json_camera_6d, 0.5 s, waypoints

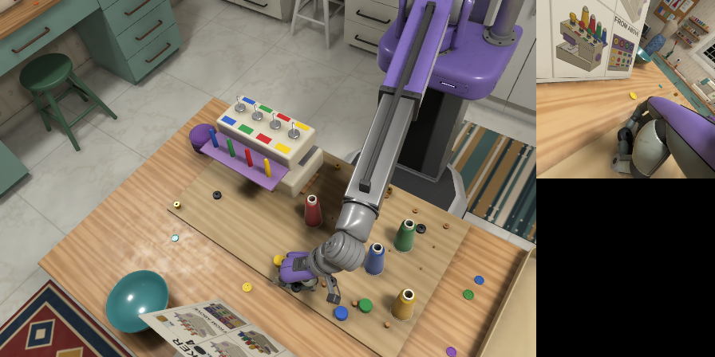R 70 270 1065, 11 57 81, -98 -7 19, 7, tips 18 29 104, 18 66 105, 7 36 86, -8 31 78, -18 32 70. Base. Camera 1037, -11 -57 -81
{"arm": {"position": [0.070, 0.270, 1.065], "rotation": [-0.165, 0.817, -0.552, -0.980, -0.072, 0.187], "gripper": 0.007, "thumb": [0.018, 0.029, 0.104], "index": [0.018, 0.066, 0.105], "middle": [0.007, 0.036, 0.086], "ring": [-0.008, 0.031, 0.078], "little": [-0.018, 0.032, 0.070]}, "base": [0.000, 0.000, 0.000]}

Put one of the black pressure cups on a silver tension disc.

{"arm": {"position": [0.071, 0.271, 1.066], "rotation": [-0.164, 0.818, -0.552, -0.980, -0.070, 0.188], "gripper": 0.000, "thumb": [0.018, 0.034, 0.102], "index": [0.019, 0.060, 0.103], "middle": [0.007, 0.033, 0.080], "ring": [-0.008, 0.030, 0.072], "little": [-0.015, 0.030, 0.064]}, "base": [0.000, 0.000, 0.000]}
